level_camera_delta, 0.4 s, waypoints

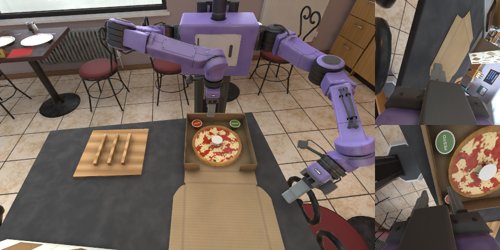R 82 533 601, 0 100 0, -4 0 -100, 50. L 280 555 238, -67 68 -29, -63 -73 -27, 0. Base. Camera 1455, -2 72 69, 100 3 0

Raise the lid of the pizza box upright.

R501531501500500500484 L499500500500501500501 B500500500
